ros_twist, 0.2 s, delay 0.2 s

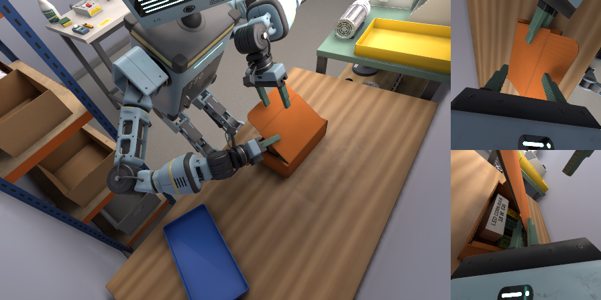R 537 -137 128, 35 91 -20, 56 -3 83, 7. L 509 -75 225, 34 -3 -94, -94 4 -34, 70. Base. Camera 827 -565 776, -50 38 -78, 77 60 -20

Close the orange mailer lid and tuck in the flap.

right_twist: {linear: {x: 0.000, y: 0.000, z: 0.000}, angular: {x: 0.00, y: 0.00, z: 0.00}}
right_gripper: {position: 0.000}
left_twist: {linear: {x: -0.031, y: 0.000, z: -0.142}, angular: {x: 0.03, y: -0.01, z: 0.02}}
left_gripper: {position: 0.080}
cmd_vel: {linear: {x: 0.000, y: 0.000}, angular: {z: 0.00}}
